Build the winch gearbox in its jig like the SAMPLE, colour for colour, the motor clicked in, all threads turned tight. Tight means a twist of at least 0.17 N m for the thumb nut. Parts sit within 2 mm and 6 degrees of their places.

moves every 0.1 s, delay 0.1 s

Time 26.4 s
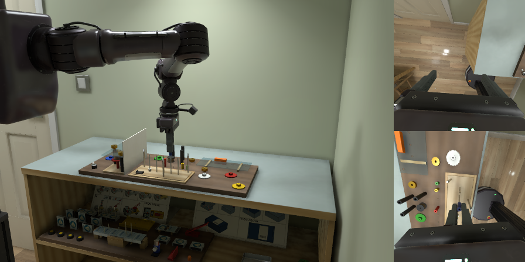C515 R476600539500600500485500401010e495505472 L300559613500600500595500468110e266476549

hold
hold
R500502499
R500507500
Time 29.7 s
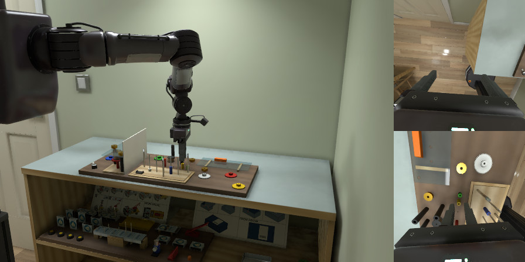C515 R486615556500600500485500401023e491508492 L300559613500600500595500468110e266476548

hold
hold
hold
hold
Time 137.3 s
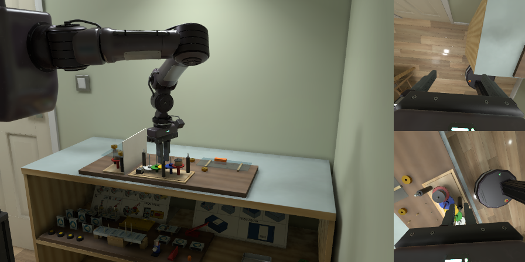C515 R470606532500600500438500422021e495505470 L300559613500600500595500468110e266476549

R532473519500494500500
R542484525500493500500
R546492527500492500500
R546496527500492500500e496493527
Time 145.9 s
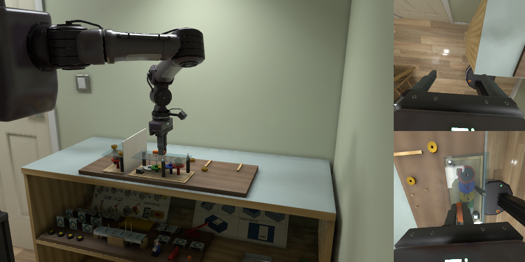C515 R467606548500600500469500405013e493508485 L300559613500600500595500468110e266475549

hold
hold
hold
R500490499501500500500
R498479500501499500500
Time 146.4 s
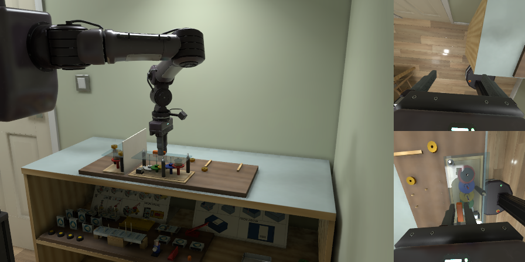C515 R467605548500600500469500405021e493507484 L300559613500600500595500468110e266475549

R492470507500493500500e497486509
R484466515500484500515e493476520
R474471526500475500500e486471534
R468480533500469499500e479476544
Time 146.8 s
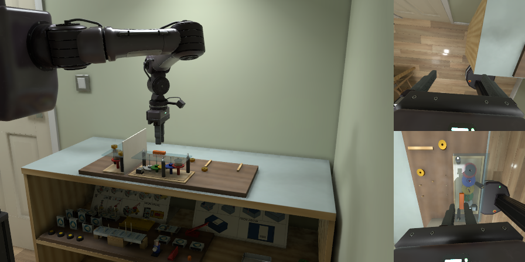C515 R464594552499600501480501402021e492501487 L301559613500600500595500468110e266475549

R465488536500465499500e475486547
R464494536500464500500e472490545
R464497536500465500500e469493543
R464498536500465500500
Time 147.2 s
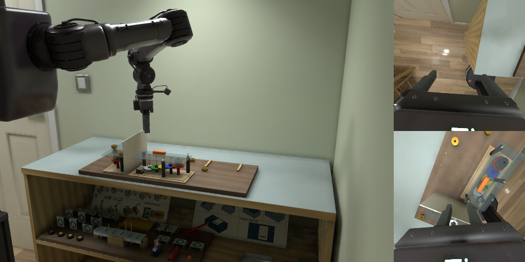C515 R449588567500600500531500405036e482493506 L300559614500600500595500468110e266475549

R464499535500465500500
R465501536501465500500
R465505536501465501500
R466509536501465501500
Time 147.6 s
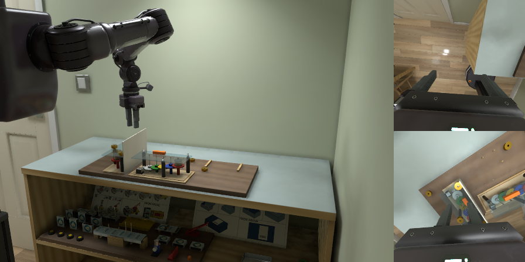C515 R432588584500600500576500435036e466492523 L300559613500600500595500468110e266476549

R467515535501465500500
R469522532501467500500
R474531526501473500500
R481539520501480500500
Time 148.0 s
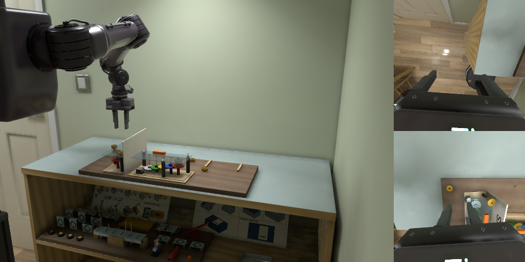C515 R417595600500600500598500482036e444496535 L300559613500600500595500468110e266475549

R489540511501489500500e466541508
R497537503501496500500e478539502
R502528498e486528500
R503518497
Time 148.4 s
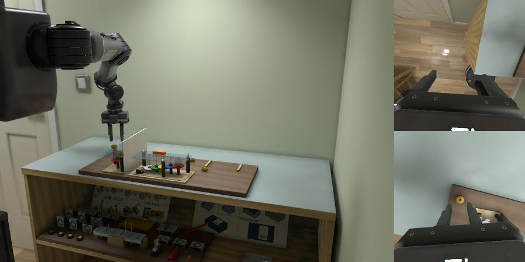C515 R411614606500600500600500502036e429514539 L300559613500600500595500468110e266475549

R502508497
hold
hold
hold
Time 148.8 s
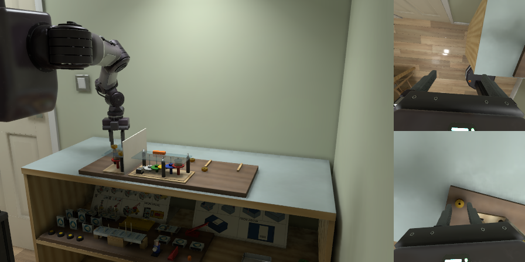C515 R411617606500600500600500502036e428515539 L300559613500600500595500468110e266475549

hold
hold
hold
R501498496
hold
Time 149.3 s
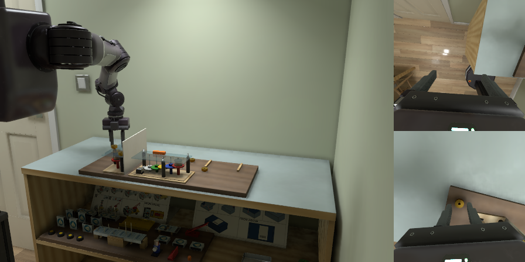C515 R411617606500600500600500502036e429515539 L300559613500600500595500468110e266475549

hold
hold
R501506497
R501513496500499500500
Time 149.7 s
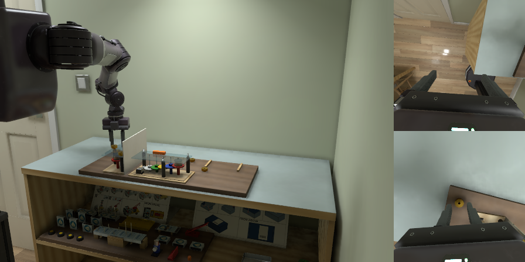C515 R412617606500600500600500502036e429515539 L300559613500600500595500468110e266475549

R501515496
R501512498
R501506498
hold
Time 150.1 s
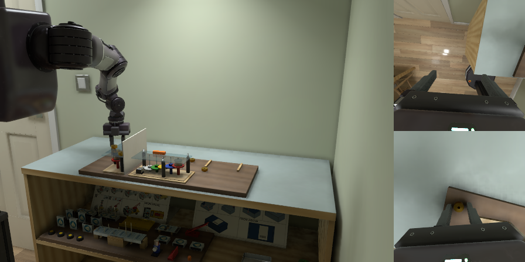C515 R412623606500600500600500503036e426520538 L300559613500600500595500468110e266475549

hold
R501499497500500500464
hold
hold
hold
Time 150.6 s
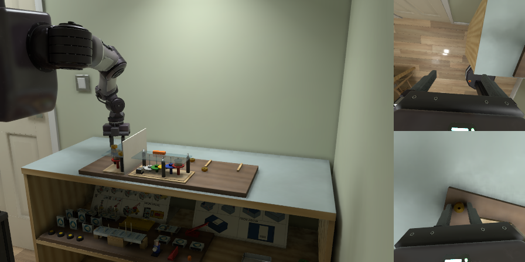C515 R411624606500600500600500503032e425520538 L300559613500600500595500468110e266475549

hold
hold
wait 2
R501490497
R501480497
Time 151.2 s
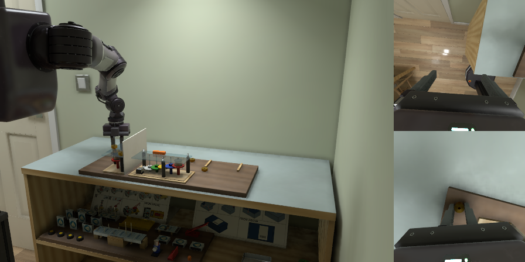C515 R411623606500600500600500503024e426519538 L300559613500600500595500468110e266475549

R501468497
R502458495
R505452491500497501500
R509452486499492501500
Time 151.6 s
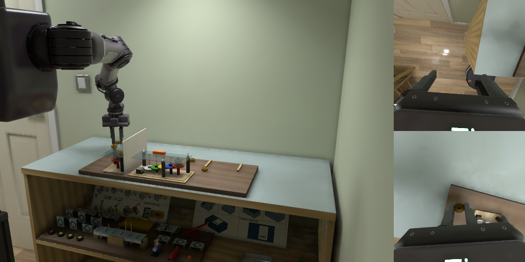C515 R412611606500600500600500503024e432510539 L300559614500600500595500468110e266475549

R516458478499486500500
R522466470500480500500
R526476463500476500500
R529484459499473500500
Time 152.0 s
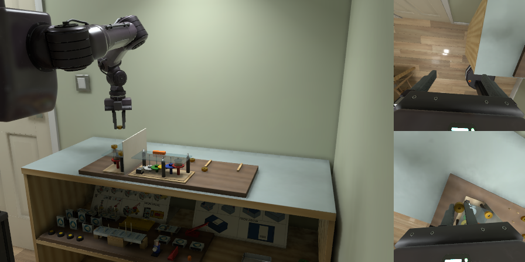C515 R418592598500600501597500523024e448494533 L300559613500600500595500468110e266475549

R531492458499471500500
R532496458499471500500
R531499457499471500500
R531500458500471500500e532497469
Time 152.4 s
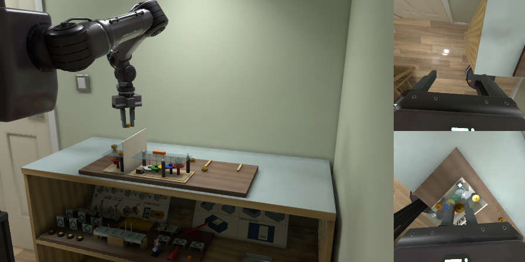C515 R431588580500600500579500561024e465485521 L300559613500600500595500468110e266476549

R529501461500473500500e533510469
R526502464499476500500
R522506470499480500500
R516508477500485500500e514507482
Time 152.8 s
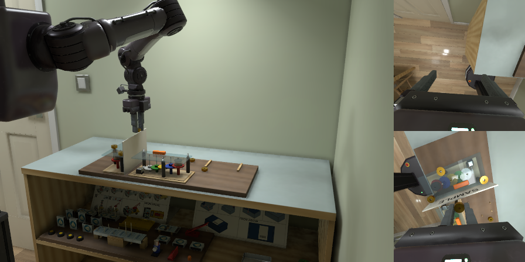C515 R444588563500600500547500588024e479485506 L300559613500600500595500468110e266475549

R510509486500490500500e510512490
R505509493e505511497
R502505497500499500500
R501502498
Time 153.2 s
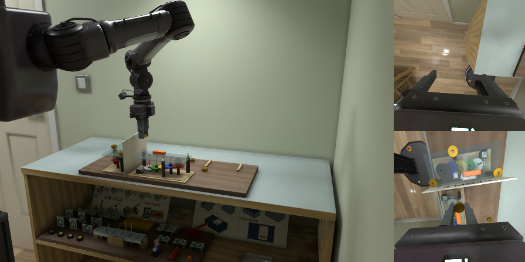C515 R449592557500600500533500594024e484489500 L300559613500600500595500468110e266475549

hold
hold
hold
hold
R500499500
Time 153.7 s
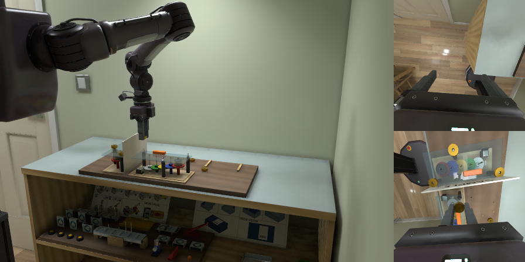C515 R449593556500600500533500595024e484490500 L300559613500600500595500468110e266475549

R499499501
hold
R500500499
hold
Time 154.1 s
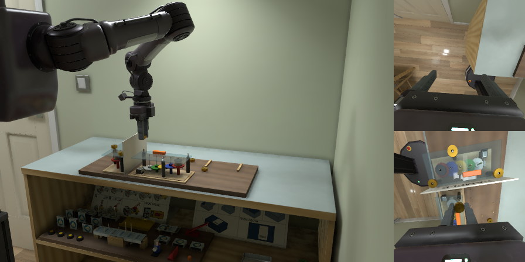C515 R449593557500600500533500595024e484489501 L300559613500600500595500468110e266475549

hold
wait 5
R500508498
R501516498
R501520498
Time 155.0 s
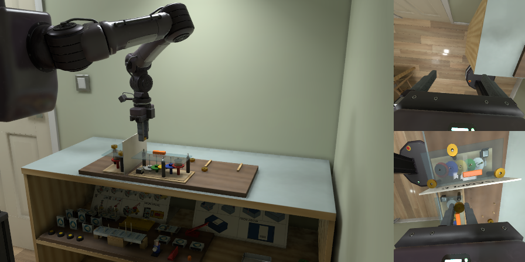C515 R449596557500600500533500595024e484490501 L300559613500600500595500468110e266475549

R500518499
R500514498
R500510499e500509503
R501506499e500511503
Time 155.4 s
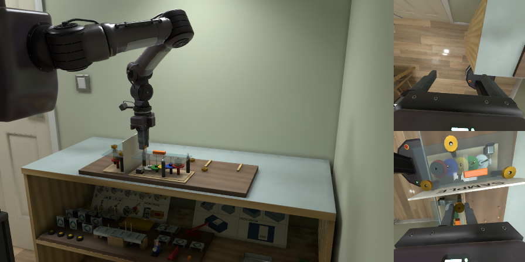C515 R449603557500600500533500595024e484494503 L300559613500600500595500468110e266475549

R501504498e501509501
Re500504501
hold
hold
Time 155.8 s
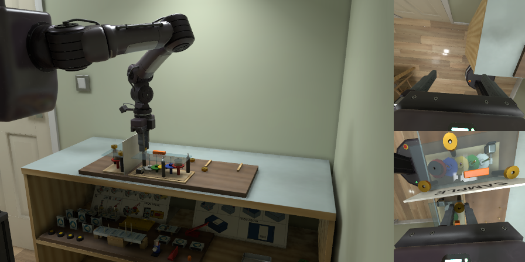C515 R449605557500600500533500595024e484497503 L300559613500600500595500468110e266475549

hold
R500500499500522500507
R500500499500545500500
R500500499500553500500
R500500499500554500500
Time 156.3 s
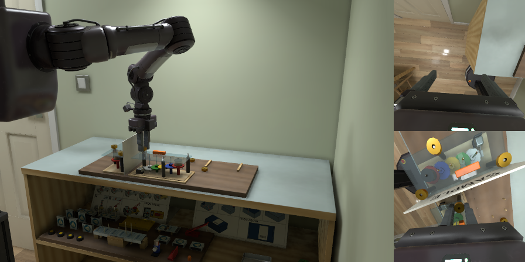C515 R449605557500600500562500579024e485499502 L300559613500600500595500468110e266475549

R500499499500554500500
R501499499500554500500e499508501
R501499499500553500500
R501499499500553500500
